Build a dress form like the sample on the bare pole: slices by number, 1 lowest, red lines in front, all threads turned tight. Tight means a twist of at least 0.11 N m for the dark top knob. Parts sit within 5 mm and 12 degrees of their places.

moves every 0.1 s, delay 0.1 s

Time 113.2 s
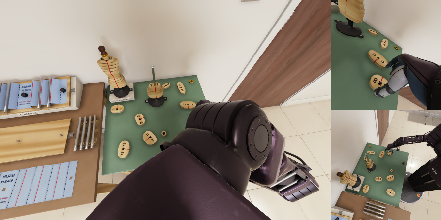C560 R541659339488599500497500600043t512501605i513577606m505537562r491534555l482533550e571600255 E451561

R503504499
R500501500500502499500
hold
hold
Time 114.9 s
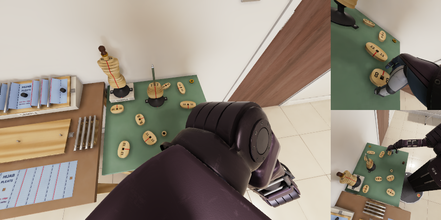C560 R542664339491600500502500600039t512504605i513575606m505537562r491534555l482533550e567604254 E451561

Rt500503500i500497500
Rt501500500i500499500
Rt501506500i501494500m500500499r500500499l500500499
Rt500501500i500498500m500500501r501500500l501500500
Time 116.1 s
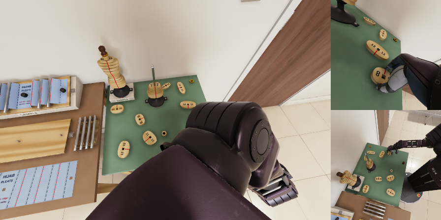C560 R542665339491600500502500600025t513512605i513562605m505537560r492534554l482533548e566604254 E451561

R497496501500499500500t501518497i502485497m500500497r500500498l500500498
R495491504500497500500r500500498
R489487513500491500500m500500497r500500498l501500498
R479486524500483500500
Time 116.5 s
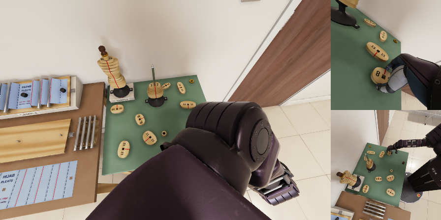C560 R541663341491600500498500600024t513513605i513563605m505537557r492533552l482533547e569603257 E451561

R471488534500474500500i501484496m500500497r500500498l500501498
R466492538500467500500
R467496535500463500500
R469497529500461500500t501516497m500501498r500501498l500501498
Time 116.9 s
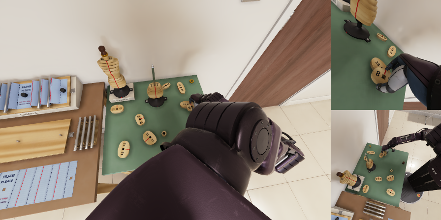C560 R529660354492600496459500591024t513513605i512563605m505537554r492533550l482534545e577595281 E451561

R474498523500463500500
R480499517500467500500e496459567
R485499514500471500500e490474548
R488499511500473500500r499501499e486494529
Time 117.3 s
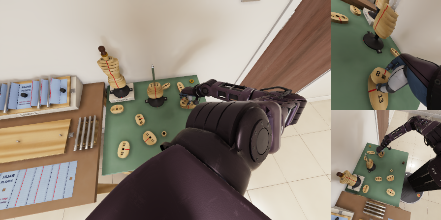C560 R521660361495600493424501564024t513513605i512562605m505538553r492534548l482535543e577580306 E451561

R487500510500471501500e482510518
R485500510500466501500
R483501510500462501500
R483503510500460500500
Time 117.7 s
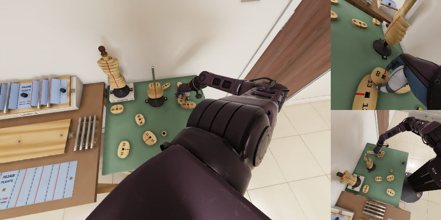C560 R517660365498600491404501527024t513513605i512562605m505538553r491535548l482535543e569585314 E451561

R484506509500461500500
R487508508500465500500
R490509505500474501500
R494510503500484500500
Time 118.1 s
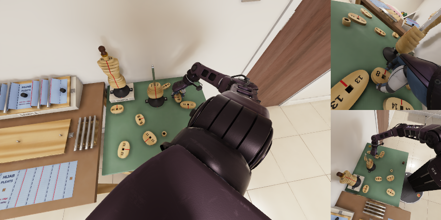C560 R512663368501600491401500486024t513513605i512562605m505538553r491535548l482535543e557590321 E451561

R496509501501492500500
hold
Rt500516497i503484497r500501499
hold
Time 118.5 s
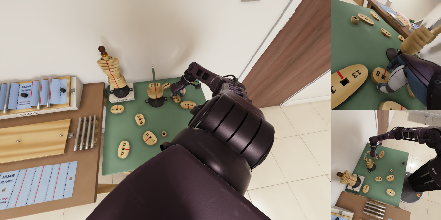C560 R511666369502600492403500476024t513513605i512562605m505538553r491535547l482535543e549593324 E451561

hold
hold
R500499499
R501499498
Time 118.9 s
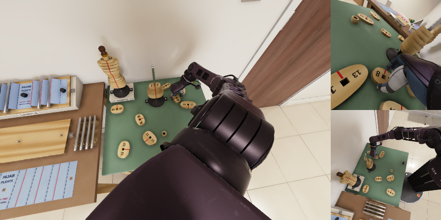C560 R511666369502600492403500476024t512513605i513563605m505538553r491536547l482535543e549593324 E451561

hold
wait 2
R499499499t501513498i501488498
Rt500504500i500496500
Rt500499500i500501500
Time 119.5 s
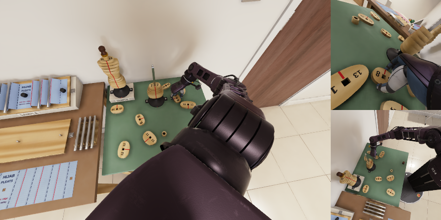C560 R511665368502600492403500476025t512513605i513563606m505538553r491536547l482535543e550593324 E451561

Rt500497500i500503500
Rt500495500i500505500
R500498499t500485499i500516499m500499504r500500503l500500502
R499493500500504499500t501488500i500513500m500500505r500499503l500499503
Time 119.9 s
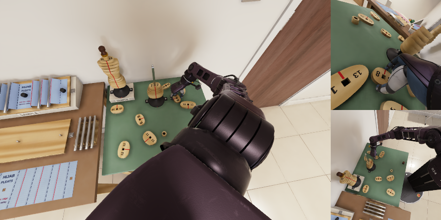C560 R511665368502600492403500476031t512509605i513567606m505538553r491536547l482535543e550593324 E451561

R499489500499510499500t501493500m500500505r500498506l500498505
R500487501499521498500m500500505r500499504l500499503
R501488501498532498500i500499500m500499504r500500503l500500503
R501490500498539497500m500499504r500500502l501500501
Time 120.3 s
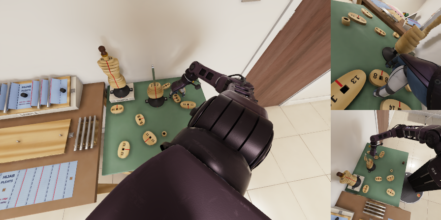C560 R512661369502599490400502500046t513500605i513579606m505537560r491534553l482533548e558590321 E451561

R501492500497542498500l501500501e529482488
R501495500497541499500r500500502l500500501
R501496500497539500500l500500501
R500498500497534500500r500500501l500500501
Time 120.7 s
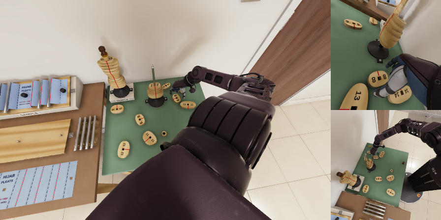C560 R512659369498599486414505550045t513500605i513578606m505536562r491534555l482533549e567583318 E451561

R500498500498529500500
R499499500498526501500
R499499499498525501500
R499498499498529502500e505520480
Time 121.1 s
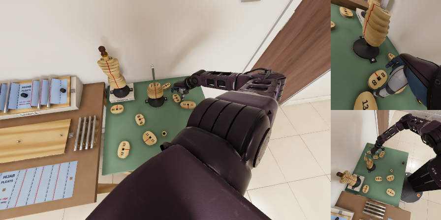C560 R512659369492598485437507577045t513500605i513578606m505536562r491534555l482533550e570579317 E451561

R500499499498534502500
R501499500499540503500
R501499500500543503500
R501500500500544504500
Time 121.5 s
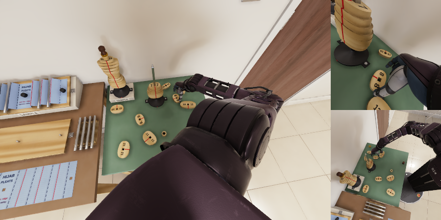C560 R512658369481598489480507598045t513500605i513578606m505536562r491534555l482533550e569594303 E451561

R500500499501544504500
R500501498503544505500
R499502497505544506500
R499504495507542508500
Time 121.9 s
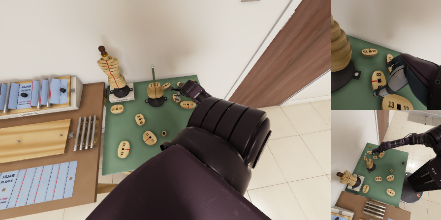C560 R513658370473596506536505593045t513500605i513578606m505536562r491534555l482533550e557611290 E451561

R499505494509538508500
R498505494509528507500e466519475
R498504496508518505500
R498503498505509502500
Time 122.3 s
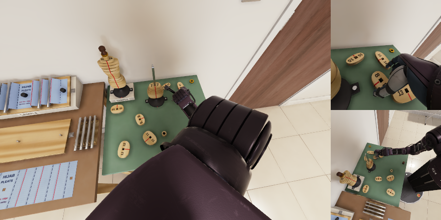C560 R513660369470591528569501572045t513500605i513578606m505536562r491534555l482533550e544620280 E451561

hold
R499500499
hold
hold
R498507499t500504500i500496500
